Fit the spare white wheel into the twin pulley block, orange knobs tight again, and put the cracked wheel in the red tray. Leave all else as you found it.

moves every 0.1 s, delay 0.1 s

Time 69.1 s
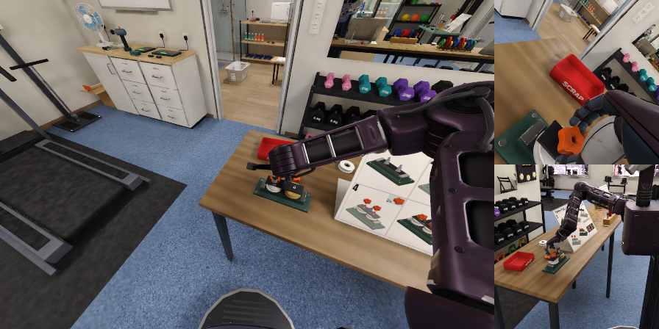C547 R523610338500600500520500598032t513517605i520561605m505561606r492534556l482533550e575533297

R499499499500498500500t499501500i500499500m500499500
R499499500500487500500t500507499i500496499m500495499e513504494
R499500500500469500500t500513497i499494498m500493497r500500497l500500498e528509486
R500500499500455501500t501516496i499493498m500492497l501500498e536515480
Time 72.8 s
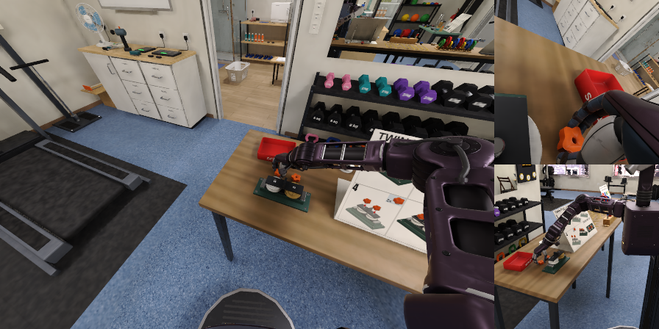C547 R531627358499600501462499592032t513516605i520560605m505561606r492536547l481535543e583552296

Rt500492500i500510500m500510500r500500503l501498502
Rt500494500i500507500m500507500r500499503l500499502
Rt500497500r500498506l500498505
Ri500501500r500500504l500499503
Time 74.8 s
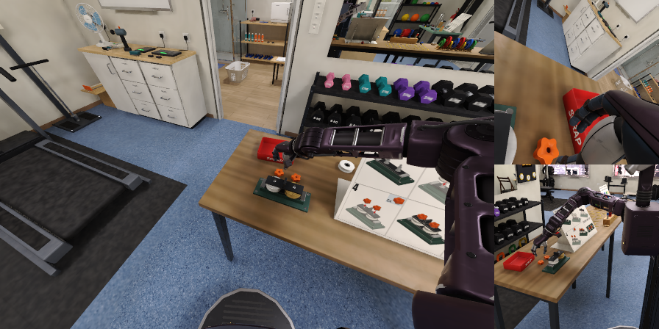C547 R531610358508599511446495584036t512514605i520563605m505563606r492534555l482532550e585539292

R498480488508485492500t501506499m500497499l500501500
R497485482508484492500t500502500m500499500
R498490476508484492500
R498495472508485492500
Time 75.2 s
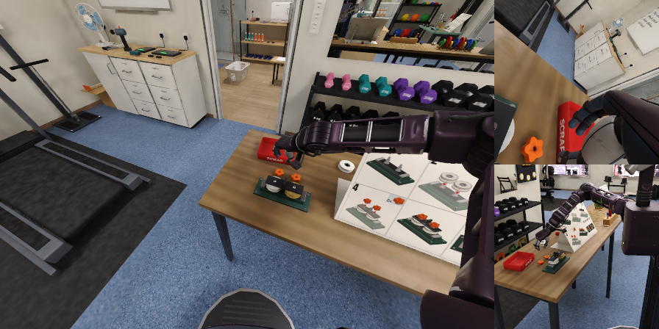C547 R531603353515596525428493569028t513519605i520560605m505559605r492534555l482533550e589535288

R499499469508485491500
R498501468508485491500
R498503469508484492500
R498505472507485492500
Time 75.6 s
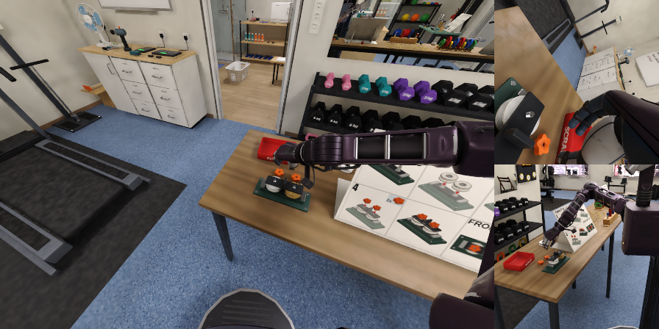C547 R531602342519590540415495552029t513519605i520560605m505560606r492534555l482533550e596536282

R498509477507485492500
R498513485506488493500t500504499i500498499m500498499
R499516493504493496500t501511497i500495499m500495498r500500499l500500499
R499517497t500505499i500498500m500498499r499500500l500499500
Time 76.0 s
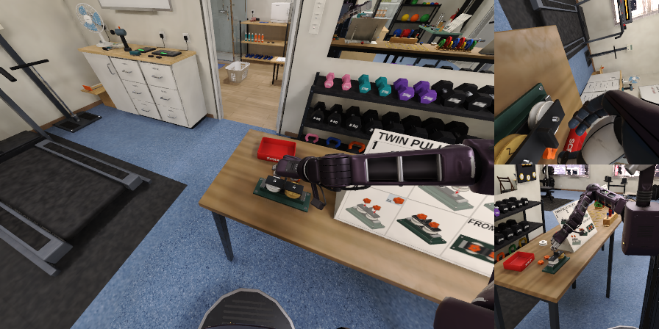C547 R530606335520583552406500535026t513520604i520559605m505559605r492534555l482533550e598540280

R499516499500499500500t501510498i500495500m500495499r500500499l500500499
R499511500t499497501i500499500m500500501r500500501l500500501
R499505500t500503500i500498500m500498500r500499500l501500500
Rt499494501i500501500m500502501r500500501l500500501
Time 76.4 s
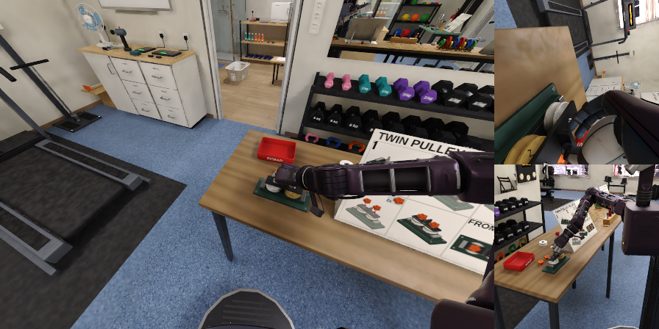C547 R530611334519583552406500534015t513527603i520555605m505555605r492534555l482533550e599544281

R499500499t500496501
Rt500502501i500496501m500496501
Rt500503500i500496500m500496500
Rt500505500i500495500m500495500
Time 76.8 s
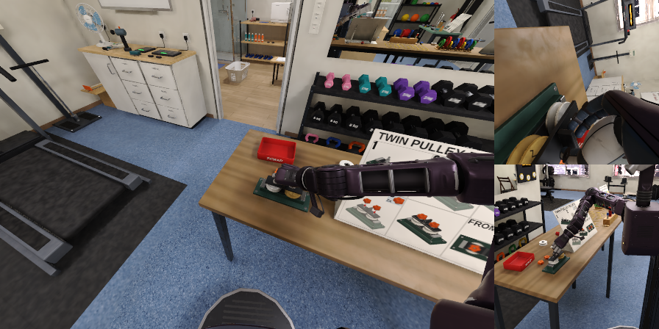C547 R530612334519583552406500534016t513525605i520554606m505554606r492534556l482533550e599544281

Rt500505500i500494500m500495500
Ri500495500m500495500
Rt500504500i500494500m500495500
Rt500499500i500498500m500495500
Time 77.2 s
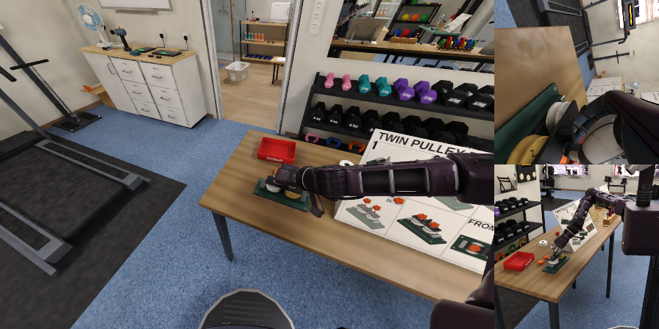C547 R530612334519583552406500534006t513530605i520548606m505548606r492534556l482533550e599544281

Rt500505499i499496499m500498499
Rt501514495i498493497m500495497r500500498l501500498
Rt502522491i498490496m499492495
Rt503523490i498489495m499491495r500500497
